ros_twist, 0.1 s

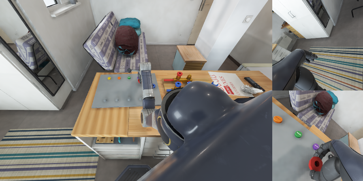R 522 -538 960, 0 0 -100, 74 -67 0, 33, tips 15 22 124, 24 69 125, 6 71 125, -10 41 58, -22 41 53. L 422 330 1065, 0 0 -100, -100 0 0, 96, tips 15 12 123, 21 -106 124, 4 -106 125, -13 -107 122, -28 -104 102. Base. Head -45 48. Camera 89 -55 1549, 47 -47 -74, -71 -71 0

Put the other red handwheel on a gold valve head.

right_twist: {linear: {x: -0.129, y: -0.136, z: 0.099}, angular: {x: -0.01, y: 0.00, z: -0.18}}
right_gripper: {position: 0.018}
right_thumb: {thumb_x: 0.000, thumb_y: 0.000, thumb_z: 0.000}
right_index: {index_x: 0.000, index_y: 0.000, index_z: 0.000}
right_middle: {middle_x: 0.000, middle_y: 0.000, middle_z: 0.000}
right_ring: {ring_x: 0.000, ring_y: 0.008, ring_z: -0.014}
right_little: {little_x: -0.002, little_y: 0.010, little_z: -0.017}
left_twist: {linear: {x: 0.000, y: 0.000, z: 0.000}, angular: {x: 0.00, y: 0.00, z: 0.00}}
left_gripper: {position: 0.096}
left_thumb: {thumb_x: 0.000, thumb_y: 0.000, thumb_z: 0.000}
left_index: {index_x: 0.000, index_y: 0.000, index_z: 0.000}
left_middle: {middle_x: 0.000, middle_y: 0.000, middle_z: 0.000}
left_ring: {ring_x: 0.000, ring_y: 0.000, ring_z: 0.000}
left_little: {little_x: 0.000, little_y: 0.000, little_z: 0.000}
cmd_vel: {linear: {x: 0.000, y: 0.000}, angular: {z: 0.00}}
head: {pan: 0.00, tilt: 0.00}
